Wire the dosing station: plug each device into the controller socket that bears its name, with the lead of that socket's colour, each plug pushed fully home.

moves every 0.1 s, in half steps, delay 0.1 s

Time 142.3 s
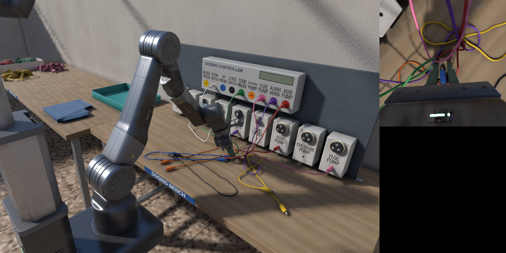C525 R549651489542591498494500400021e475529456

hold
R499498502
R497498501
R489500500
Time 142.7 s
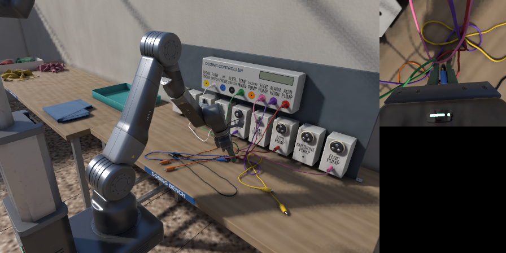C525 R549651489542591498494500400018e475529457

R478500500
R474500500
R474500500
R483500499
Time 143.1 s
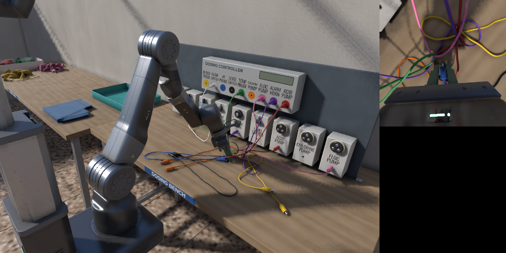C525 R545651489542591498495500400018e474528456

hold
hold
R498500499499500502491
R498500499500500500491
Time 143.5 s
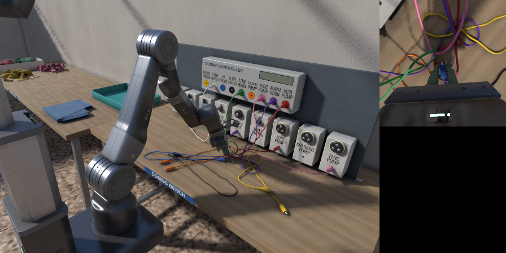C525 R544651489542591498495500400018e473528456

R498500499500500500491
hold
hold
hold
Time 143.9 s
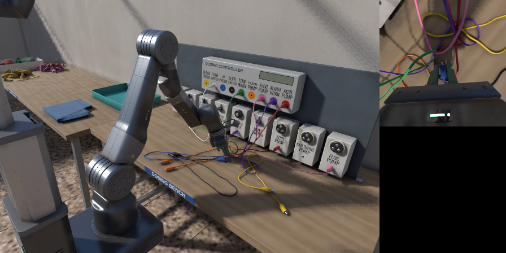C525 R544651490542591498495500400014e473528456

R497500497500500500486
hold
R499500497
hold
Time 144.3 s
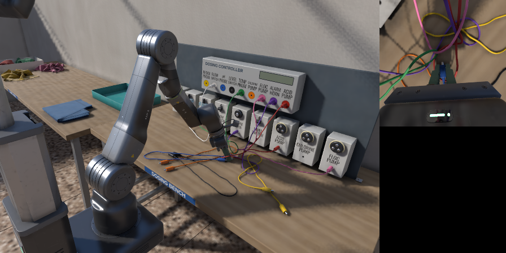C525 R544651489542591498495500400013e473528456

hold
R499486497
R493470495504500502500
R477458484514496508500
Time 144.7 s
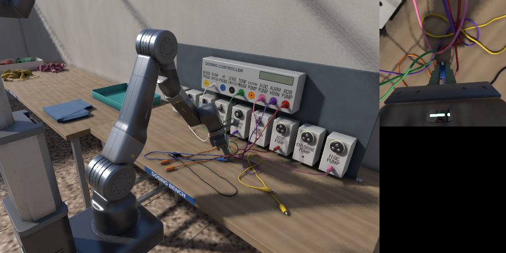C525 R544650489542591498495500400013e472527456

R463446474521492513500
R474416489515486506500
R493386512503480497500
R503374529492478492500
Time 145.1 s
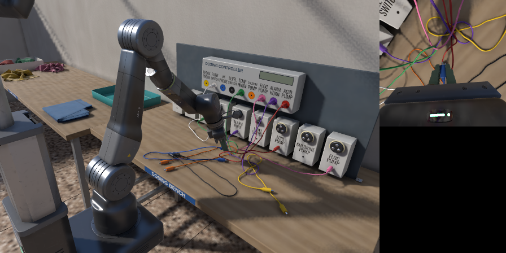C525 R539631487537592512505510401013e459518440

R504374536489476491500
R498380551489472491500
R490388565491466492500
R482402584493462495500
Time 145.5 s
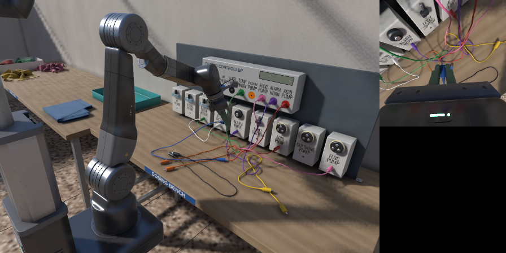C525 R538608496541591512523502403013e453516435

R477410595494458498500
R471416599498458495500
R464420600503462493500
R465436609510462491500
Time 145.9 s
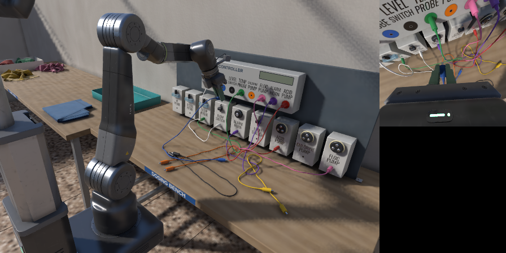C525 R533588517539590521551498414013e451516437

R474460613515462489500
R492504596516472487500
R507544570517484486500
R517546546511492489500
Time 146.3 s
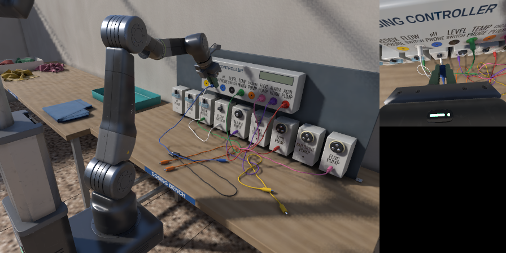C525 R529584539540583538570500428013e451518443

R519526528507498494500
R512510512
hold
R500498496
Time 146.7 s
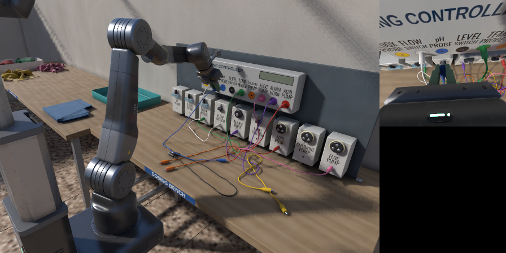C525 R532589545542580543571500430013e454520449

hold
hold
hold
R505498504
R512498512
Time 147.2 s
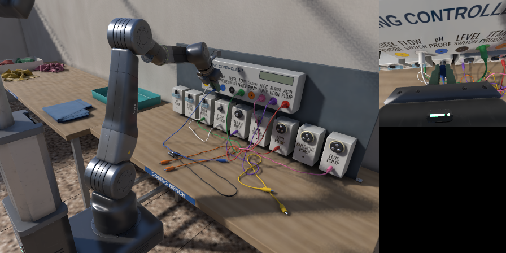C525 R532589545542580543571500430013e454520448

R514498517
R515498515
R514496513
R511498509
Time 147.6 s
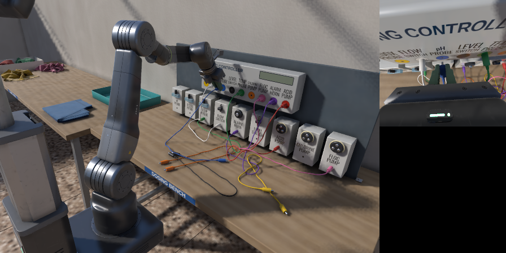C525 R536589549542580543571500430013e456521452

R511498511
R512498512
R514498513
R515498515
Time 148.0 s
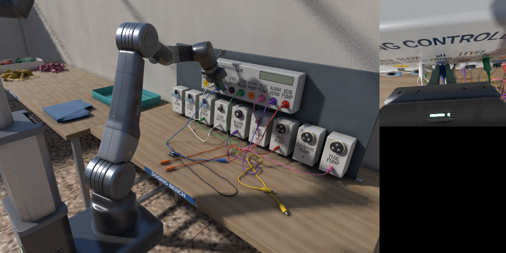C525 R538589551542581542571500429013e458523455

R512498512
R511498511
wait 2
R512498514
R514498517
R516498518503500497500
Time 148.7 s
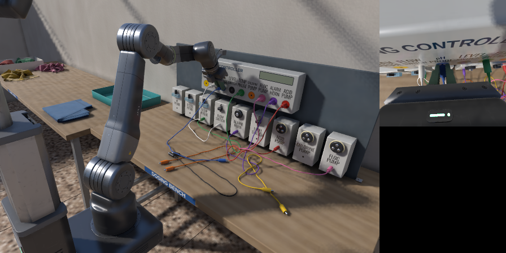C525 R538589551541581541571500430013e459524457

R519498521
hold
hold
R511498511
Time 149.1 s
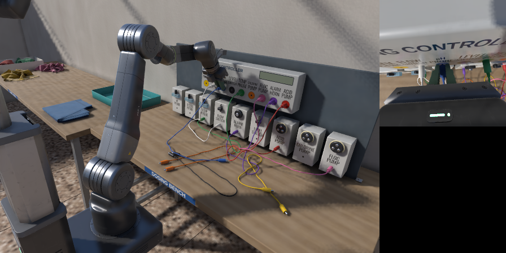C525 R538589551540582540571500430013e459524457

R501498503
R500498500
hold
hold
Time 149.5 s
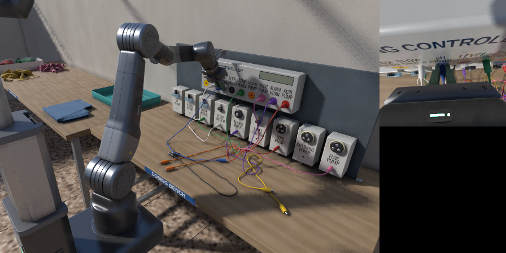C525 R538589551542581542571500430013e458523456

hold
R500498500501500498510
R500498500501500498509
hold
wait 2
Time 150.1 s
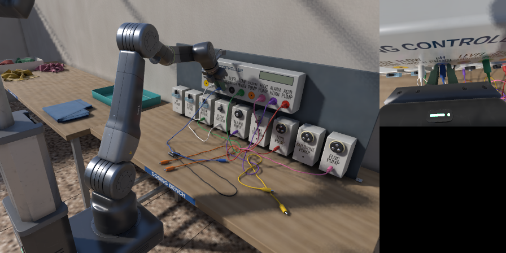C525 R539589551542580542571500430023e458523455

hold
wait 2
R486500487
R474502474
R467500464
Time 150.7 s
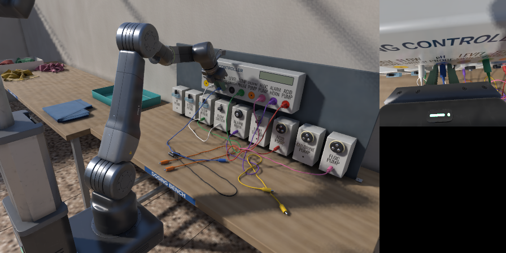C525 R538590551542580542571500430022e457523455

R470500468
R482502481
R494502493
hold
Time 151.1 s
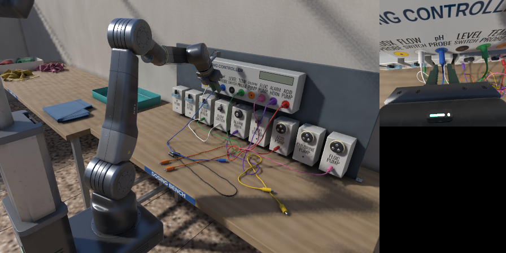C525 R532590545542580543571500430022e454520449

R499496497500500500487
hold
R499498497
hold
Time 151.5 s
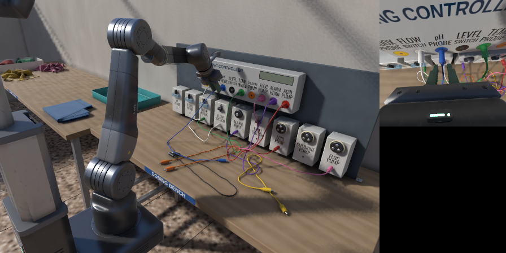C525 R532590545542580542571500430022e454520449

hold
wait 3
R503498503
R508498508
R511498509
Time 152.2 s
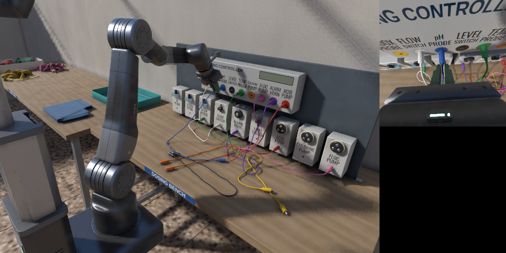C525 R532590545542580542571500430009e454520449

R512498512
R515500515
R515500515
R517498516
